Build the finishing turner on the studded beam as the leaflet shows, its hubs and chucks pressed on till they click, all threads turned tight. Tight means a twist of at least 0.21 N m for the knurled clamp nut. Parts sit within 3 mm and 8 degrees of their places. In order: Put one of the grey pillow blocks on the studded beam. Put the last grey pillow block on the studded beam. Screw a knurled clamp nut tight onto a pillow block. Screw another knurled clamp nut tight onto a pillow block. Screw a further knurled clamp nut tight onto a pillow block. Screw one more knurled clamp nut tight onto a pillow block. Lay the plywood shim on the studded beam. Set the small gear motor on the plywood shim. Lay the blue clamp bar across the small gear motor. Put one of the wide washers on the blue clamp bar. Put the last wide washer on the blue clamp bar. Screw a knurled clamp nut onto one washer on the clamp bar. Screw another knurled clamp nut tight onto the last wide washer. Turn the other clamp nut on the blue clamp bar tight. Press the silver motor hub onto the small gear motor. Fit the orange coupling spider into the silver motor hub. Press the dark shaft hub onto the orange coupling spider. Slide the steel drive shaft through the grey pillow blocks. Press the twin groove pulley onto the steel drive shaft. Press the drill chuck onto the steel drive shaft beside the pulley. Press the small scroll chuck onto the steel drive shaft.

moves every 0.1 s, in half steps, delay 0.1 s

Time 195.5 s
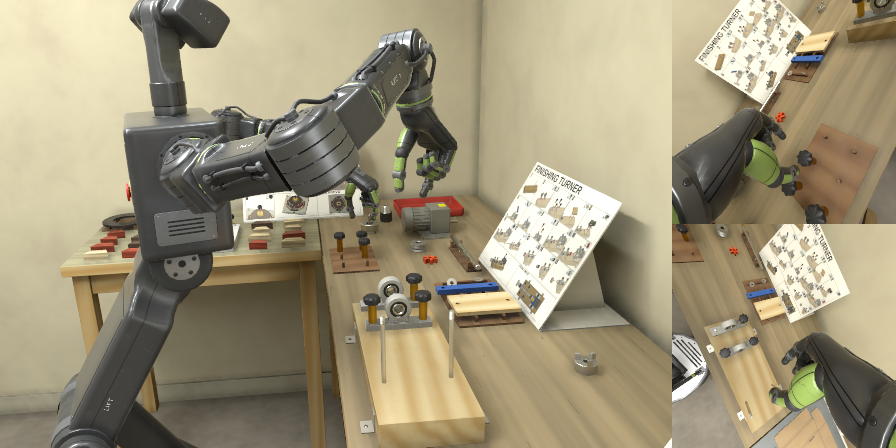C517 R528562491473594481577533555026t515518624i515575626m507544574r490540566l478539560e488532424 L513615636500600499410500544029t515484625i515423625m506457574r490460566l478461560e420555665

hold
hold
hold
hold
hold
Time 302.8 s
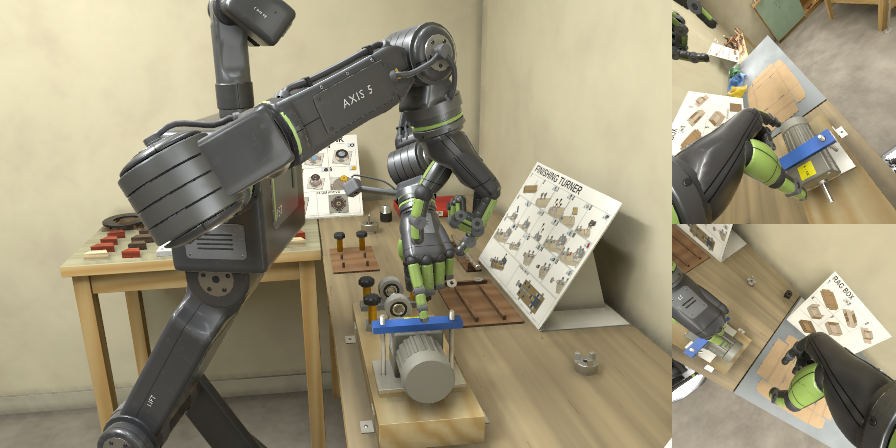C517 R528561421467594496594533509026t515518624i515575626m507544574r490540566l478539560e461532382 L525600463500600499494501600071t515512623i515394623m506457575r490460566l479461559e539516553

L499498503500502500500e449440459
Le460458466
hold
hold
hold
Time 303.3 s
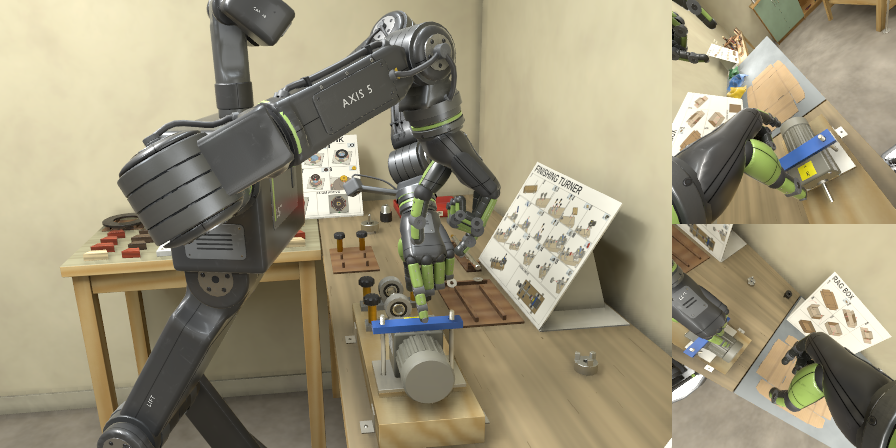C517 R528561421467594497594533509026t515518624i515575626m507544574r490540566l478539560e461532382 L525600463500600499494501600071t515512623i515394623m506457575r490460566l479461559e528503545

hold
hold
hold
hold
L499498503
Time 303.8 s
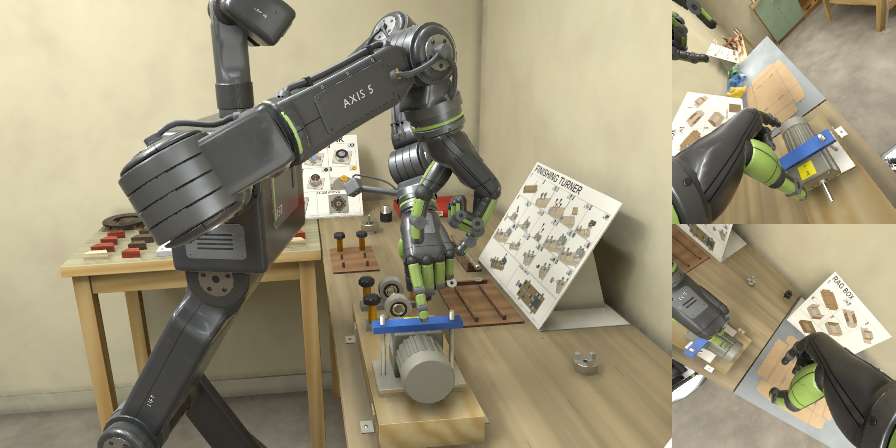C517 R528561421467594496594533509026t515518624i515575626m507544574r490540566l478539560e461532382 L526600463500600499494501600071t515512623i515394623m506457575r490460566l479461559e529503545

Lt500496501i500504501
L502496512t500485501i500518498
L505494522500502500500t500485500i500518496
L511490543499510503500t500488496i500516489
L517490566499518504500t500491491i501513485
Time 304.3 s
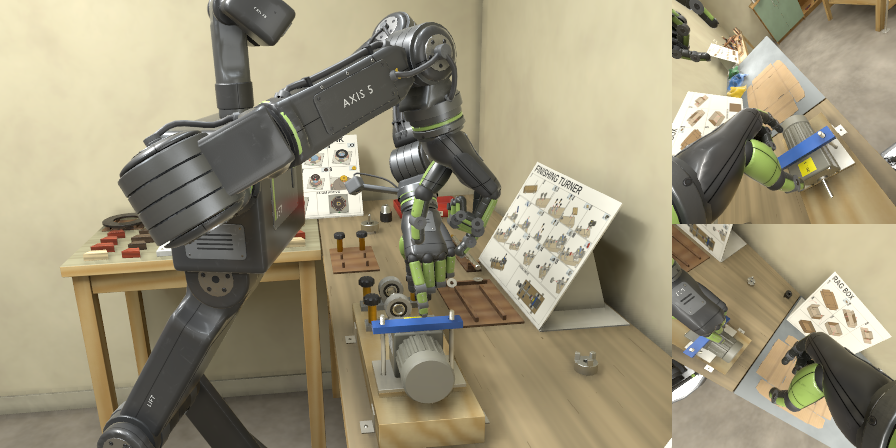C517 R528561421467594497594533509026t515518624i515575626m507544574r490540566l478539560e461532382 L526600465500600500495500600050t515499624i515411622m506457575r490460566l479461559e530504548

L524492585500526506500t501489484i501511489
L527496592500530508500t501490486i501509495
L527500594502532508500t501489491i501504499
L527500592502532508500t499499500e505576595
L529502592504534507500t499501500i500501500e495562579
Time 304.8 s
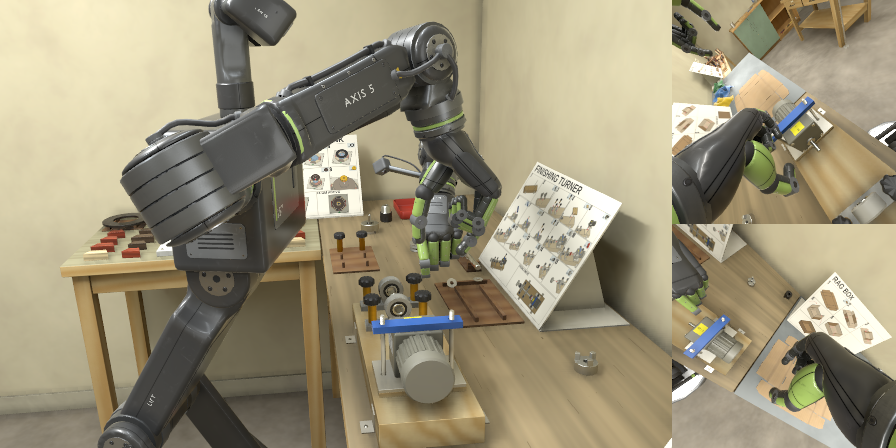C517 R529561422467594496594533509026t515518624i515575626m507544574r490540566l478539560e461532382 L533598486494600500519501598025t516482607i517428608m506457575r490460566l479461559e543527581

L529504592504534507500t500498499e491552564
L529506593505534509500t501496498i501504499m500500499r500500499l500499500e488544554
L532508595505534509500t501499499i500501500e488534542
L532512597506534506500t501499500i500499500r500499500l500500501e488528535
L531512597506534506500t500498500r500500501e489520526
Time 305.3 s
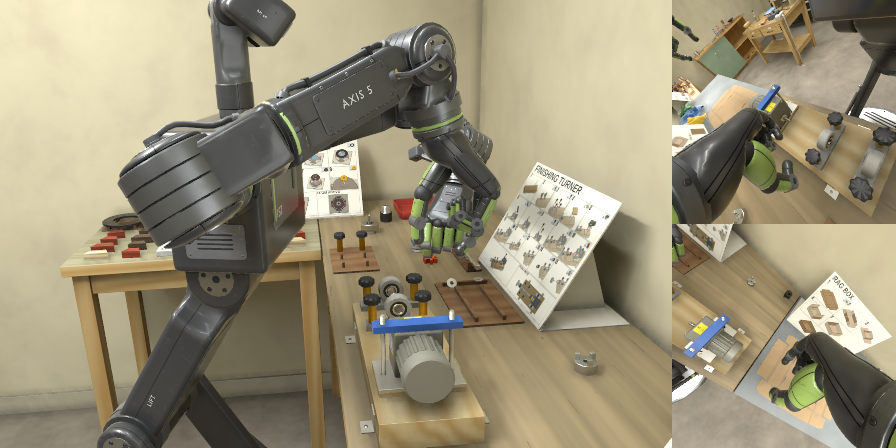C517 R528561422467594497594533509026t515518624i515575626m507544574r490540566l478539560e461533382 L541600512488599505548502587020t516479606i517431607m506457574r490460566l479461559e540541599

L530516595506534506500m500500501e491516519
L530518595508534506500e495516512
L529520593508534506500e495512510
L531524591508534506500e499508503
L530526589509534503500
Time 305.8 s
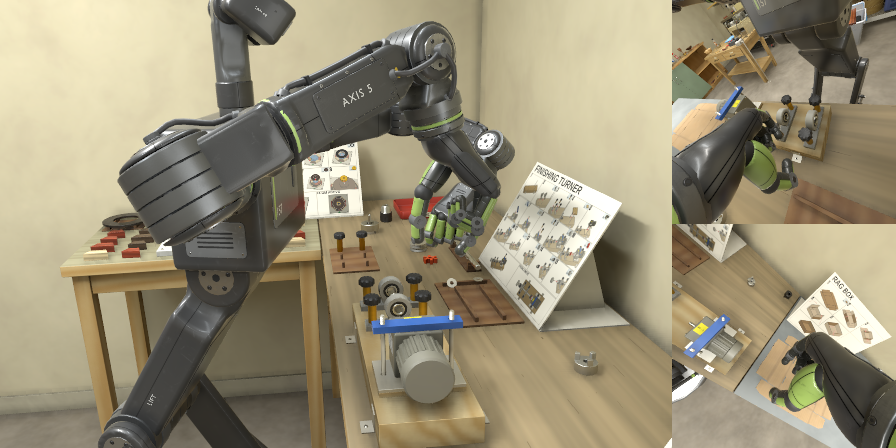C517 R528561422467594496594533509026t515518624i515575626m507544574r490540566l478539560e461533382 L549605538485598513574502568020t517477606i517429608m506457575r490460566l479461560e537546606

L529528585509532503500
L527536586509532503500
L526540584509534501500e505514494
L525548578511534501500e508512487
L523554573511532501500e508514487
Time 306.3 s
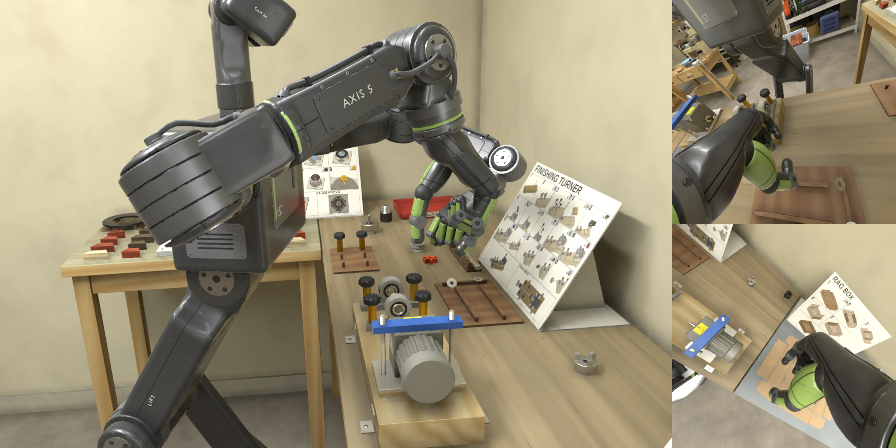C517 R528561422467594496594533509026t515518624i515575626m507544574r490540566l478539560e461532382 L558615564488596524592502539020t517477606i517429608m506457575r490460566l479461560e537550606

L520562563511532501500
L516566552508530500500
L511564536506526498500
L507556521506520498500
L503540510504512499500
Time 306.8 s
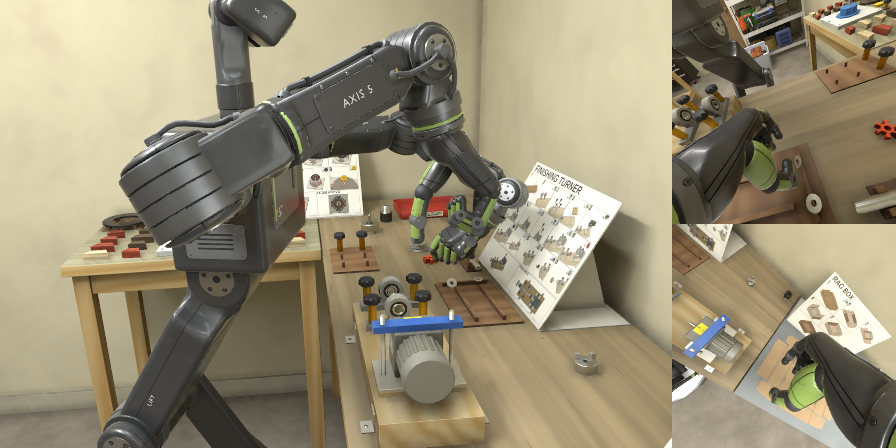C517 R528561422467594496594533509026t515518624i515575626m507544574r490540566l478539560e461533382 L563633579495594533599501514020t517477606i517429608m506457575r490460566l479461560e539558602

L499524504502506499500
L499510503
hold
hold
L498498501
hold
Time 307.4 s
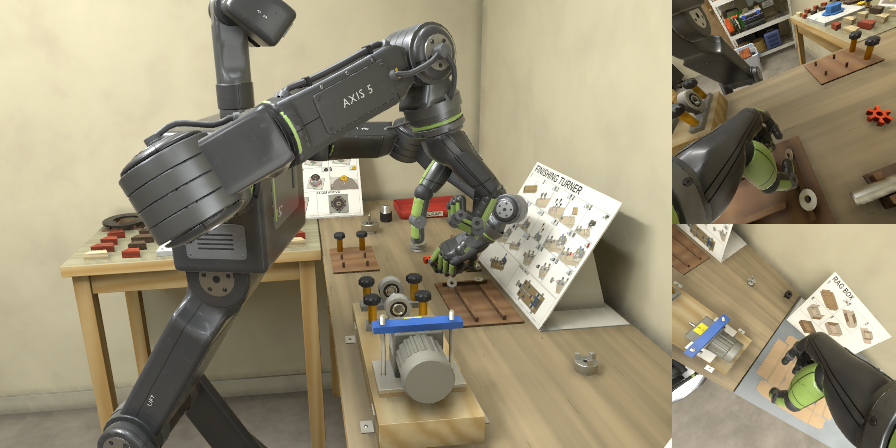C517 R528561422467594496594533509026t515518624i515575626m507544574r490540566l478539560e461533382 L563638580496594535600500510020t517477606i517429608m506457575r490460566l479461560e539560601

hold
L497498499
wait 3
L498504501500502500500
L498510501
L498518501500502500500
L498524501500504500500
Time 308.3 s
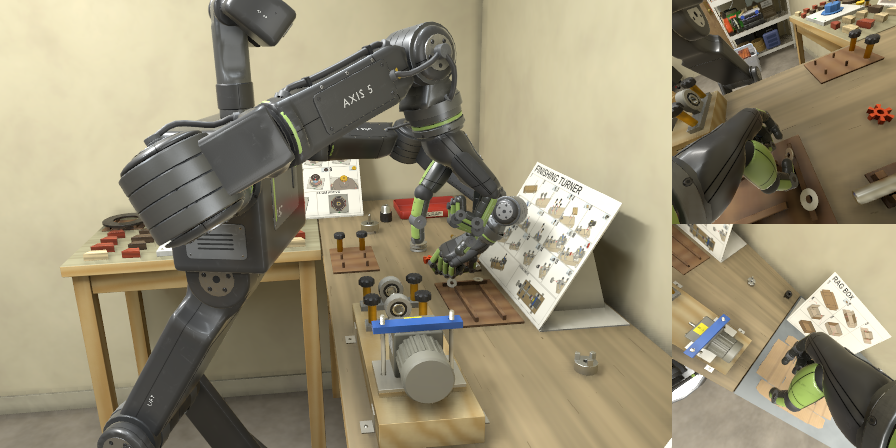C517 R528561422467594496594533509026t515518624i515575626m507544574r490540566l478539560e461533382 L563639579497594535600500509020t517477606i517429608m506457575r490460566l479461560e539561601

L498528501e504512486
L498524501499502498500e505510488
L498516501e502506493
L498508501
L498504501500500500500
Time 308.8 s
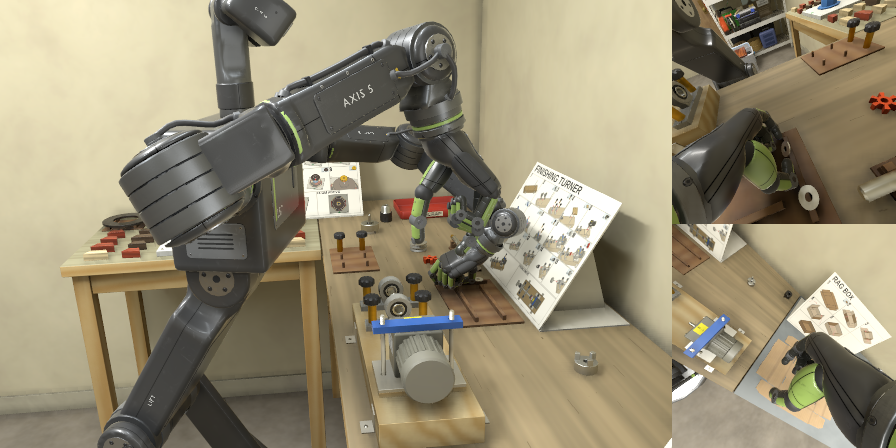C517 R528561422467594496594533509026t515518624i515575626m507544574r490540566l478539560e461533382 L563646579498594535600500507020t517477606i517429607m506457575r490460566l479461560e540563598

hold
hold
Lt501495500i500504502
Li500504501
Li500504501
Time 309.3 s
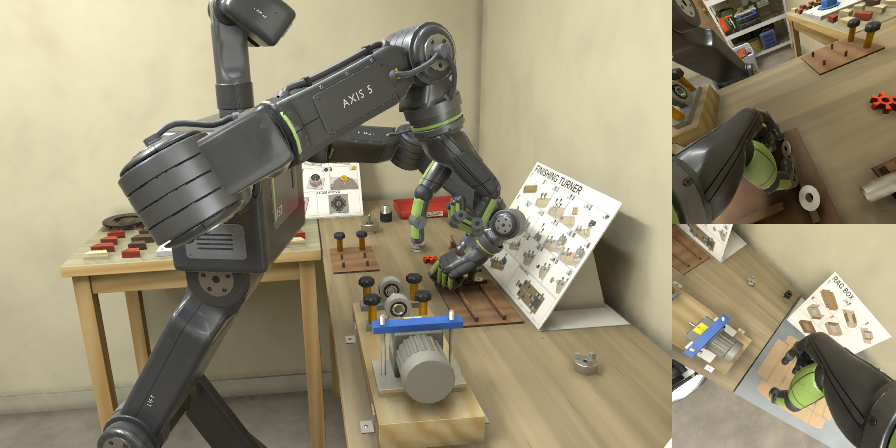C517 R528561422467594496594533509026t515518624i515575626m507544574r490540566l478539560e461533382 L563646579497594535600500507014t517474606i517432607m506457575r490460566l479461560e540564598

Lt500498500i500504501
Li501505500
Lt500498500i501505500
Lt500497500i501505500
Lt500496500i500505500
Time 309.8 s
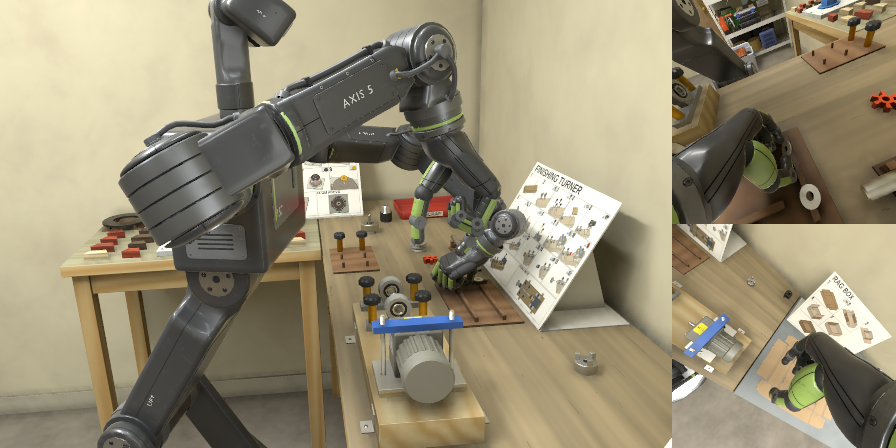C517 R528561422467594496594533509026t515518624i515575626m507544574r490540566l478539560e461533382 L563646579498594535600500507009t517471606i518437608m506457575r490460566l479461560e540564598

Lt500500499i500501499r500500499
Lt500497499i500503498m500500497r500500498l500499498
Lr500500497l501500497
L497498505i501505498m500500497r500500497l501500497
L497494505m500500497r500500497l501499497
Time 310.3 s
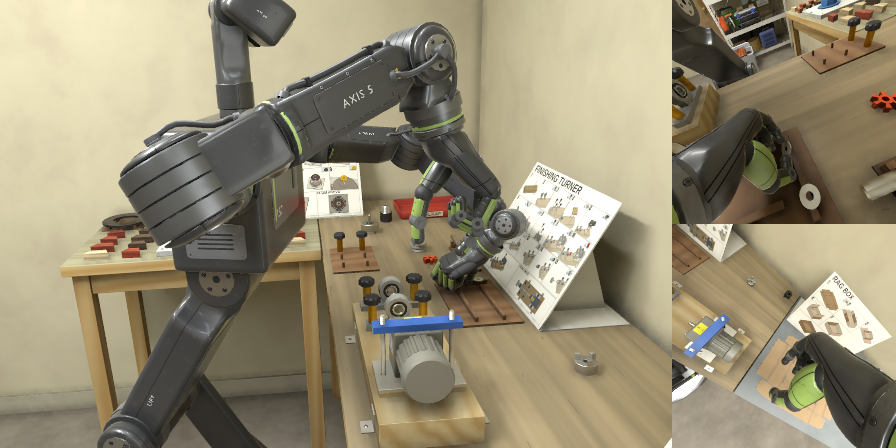C517 R528561421467594496594533509026t515518624i515575626m507544574r490540566l478539560e461533382 L563646579498594535600500507009t517470606i518437608m506457572r490460564l479461558e540564598

L497488505m500500497r500500497l501500498
L497478503t500497498m500500497r500500497l500500498
L497460499497498499500i501504498m500500497r500500497l500500498
L497446490494496500500t500499499i501503499r500499498
L493434479489494499500r500498499l500499500
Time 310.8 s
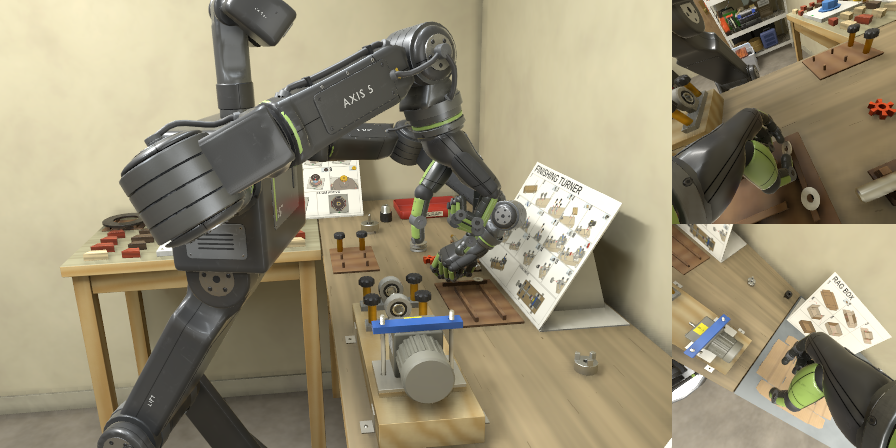C517 R528561422467594496594533509026t515518624i515575626m507544574r490540566l478539560e461533382 L563640579498594534600500508008t518470607i518437608m507456567r490460560l479460554e540561600

L492426467487492500500r500498500e491464519
L490428455485490498500m500500501r500499501e499468509
L488434443485488498500e499470504
L485442433485488498500
L483450426483490499500t500498498i500504498
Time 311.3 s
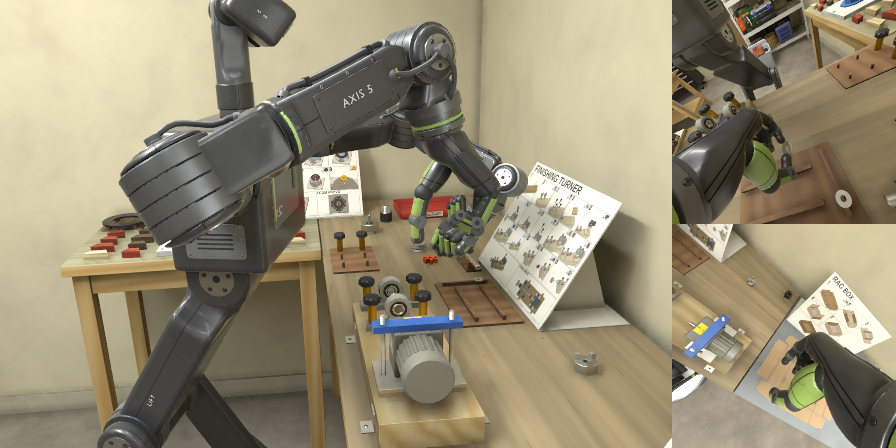C517 R528561422467594496594533509026t515518624i515575626m507544574r490540566l478539560e461533382 L560622566497598521599500516009t518471607i518438608m507456567r490458560l478459554e538552605

L481456420482490497500
L480460416482488497500
L481466414482488495500m500499499r500500499e509490482
L481470414482488495500t500497498i501505498l500500499e512488477
L481472412482488495500m500499498r500499498e510490478
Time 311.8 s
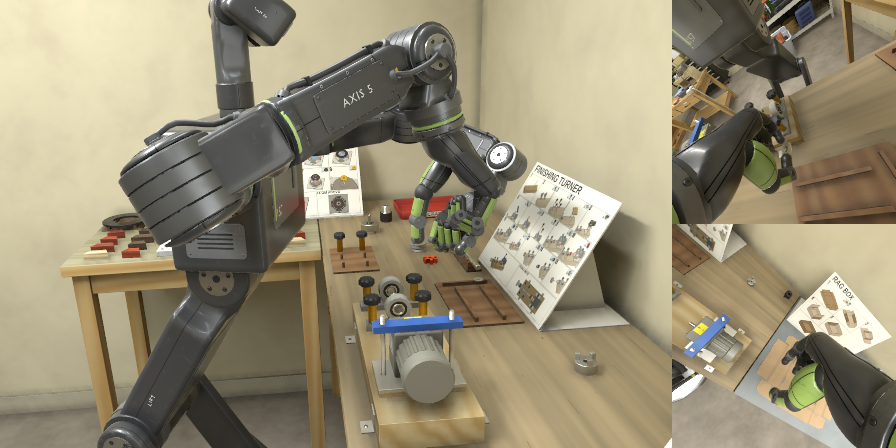C517 R528561422467594496594533509026t515518624i515575626m507544574r490540566l478539560e461532382 L555610540499600503596500527009t518470607i518437608m507456567r490458559l478459554e540548601

L479478412482490495500l500499499
L479480412482490495500m500500498
L481480412482488495500l500500499
L479486412484488495500e512498471
L479488412483490493500e513498467
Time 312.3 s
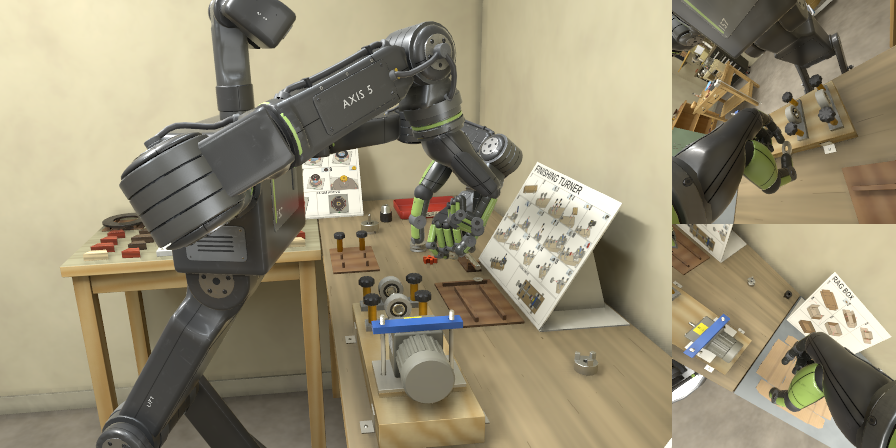C517 R528561422467594496594533509026t515518624i515575626m507544574r490540566l478539560e461533382 L550605514504599488593501538009t518470607i518437608m507455564r490458558l478459552e543548593

L481490412483490493500e512502465
L479494414483488493500e511506463
L479492412482488491500e511504461
L479494412482490491500e511502455
L481498412482490491500e510500451
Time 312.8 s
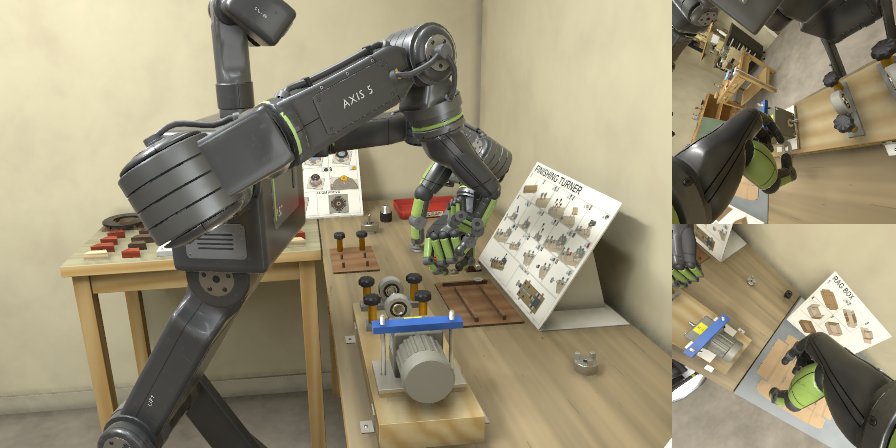C517 R528561421467594496594533509026t515518624i515575626m507544574r490540566l478539560e461533382 L546603491512596476589501546009t518470607i518437608m507455564r490458558l478459552e546548584

L481500412484488490500e509502447
L481502418485490492500e507506450
L484502428487492492500e505502455
L488506441489494493500e503500455
L489510457492494496500
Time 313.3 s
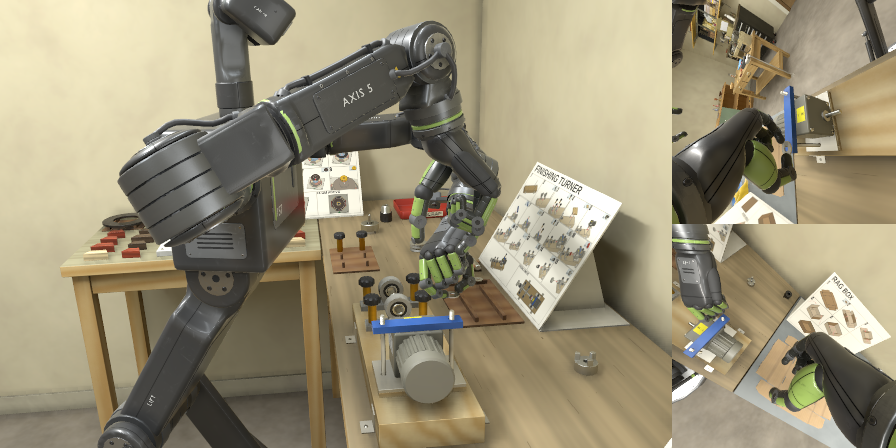C517 R528561421467594496594533509026t515518624i515575626m507544574r490540566l478539560e461532382 L541604468521592466584501554009t518470607i518437608m507455564r490458558l478459552e548548570

L494504473495496497500t499498498
L495504485t499499499i501504499m500500501l501500501
Li501504498m500500502r500501501
Lm500501503r500501502l501500502
hold
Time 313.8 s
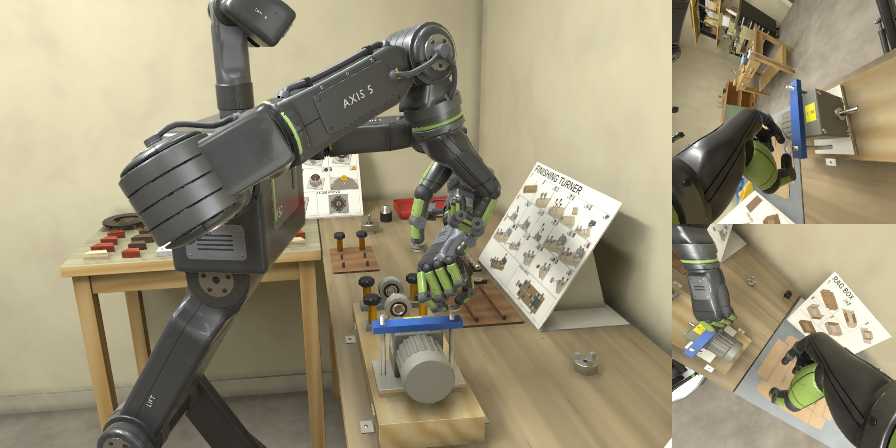C517 R528561422467594496594533509026t515518624i515575626m507544574r490540566l478539560e461533382 L540605462523590464583501556009t517470607i518437608m507456566r490458559l479459553e548549564

hold
hold
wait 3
L497498505503500501500
L497500505508500506500
L499500503508500506500
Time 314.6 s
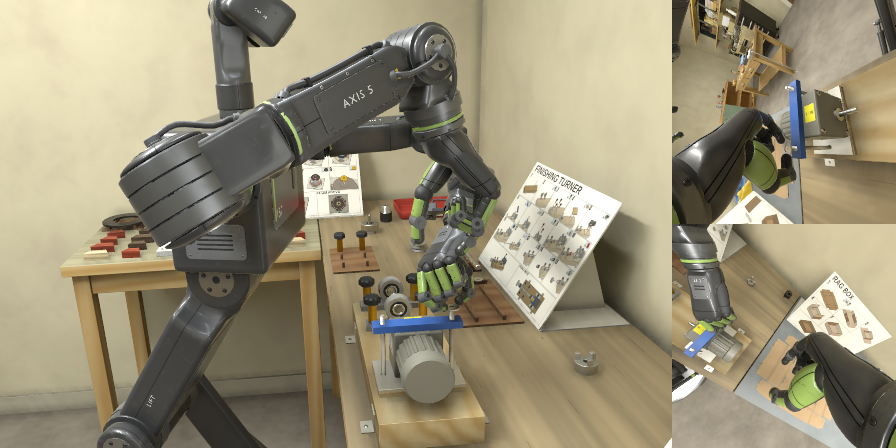C517 R528561422467594496594533509026t515518624i515575626m507544574r490540566l478539560e461533382 L540605463522591465583501556009t517471607i518438608m507456568r490459560l479459554e548549564

L498500501
L496502501
L497506503
L497510503
L499510503
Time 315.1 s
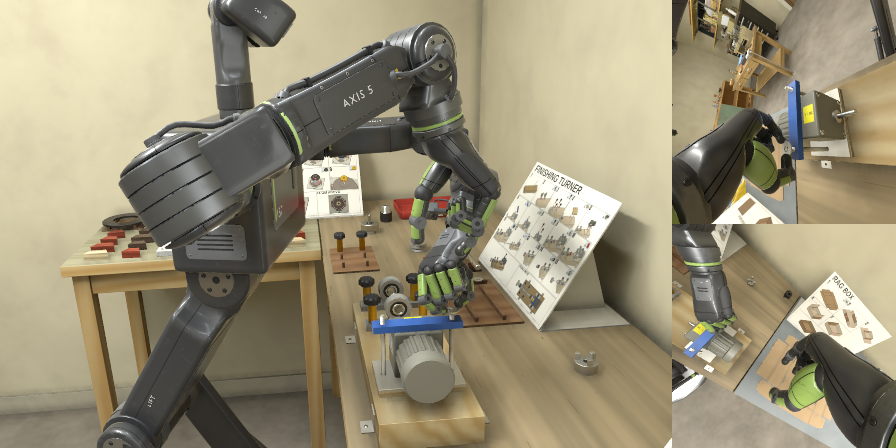C517 R528561421467594497594533509026t515518624i515575626m507544574r490540566l478539560e461533382 L540607462520592468583501556009t517471607i518438608m507456568r490459560l479459554e548550562

L499496503
hold
hold
hold
hold
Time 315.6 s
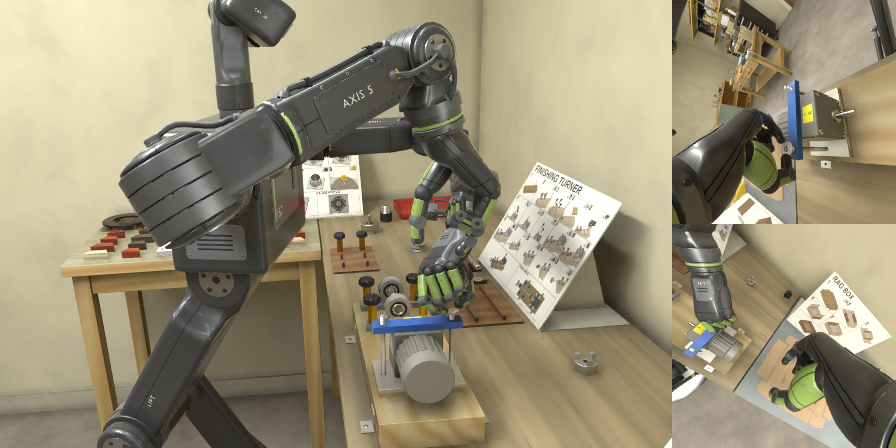C517 R528561422467594496594533509026t515518624i515575626m507544574r490540566l478539560e461533382 L540607462520592468583501556009t517471607i518438608m507456568r490459560l479459554e548550562

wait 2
L497494503501500502500
L499492503503500503500
L500494500513500508500
L499496498522500516500
L499496498522500518500
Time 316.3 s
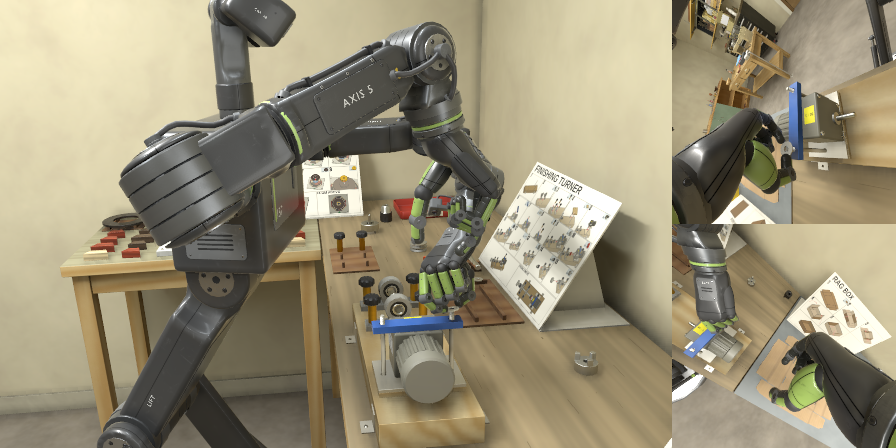C517 R528561422467594496594533509026t515518624i515575626m507544574r490540566l478539560e461533382 L540606462513596477583502556009t517471607i518438608m507456568r490459560l479459554e548550558

L499498498517500514500
L500500500509500508500
L499502503503500503500
L499504504
L499508504
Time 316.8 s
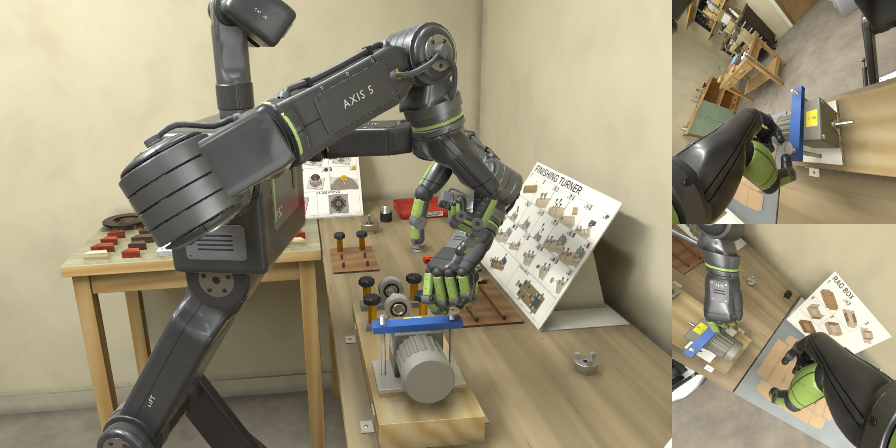C517 R528561421467594496594533509026t515518624i515575626m507544574r490540566l478539560e461533382 L540607462506599485583504556009t517471607i518438608m507456568r490459560l479459554e547551553

L499510503
L498508501
L498508501
L497506503
L497502503
